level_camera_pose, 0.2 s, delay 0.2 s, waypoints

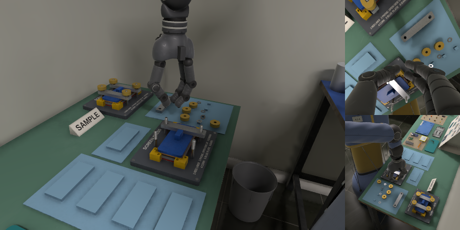R 7 271 565, 0 100 -1, 89 1 46, 9, tips 0 -16 176, 15 15 178, -15 15 178. Camera 1157, 2 50 87, 100 -4 0
R502568391500600499589501546009t500500500i500500500m500500500

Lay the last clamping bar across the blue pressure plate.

R498576411500600500597500475009t500499500i500501500
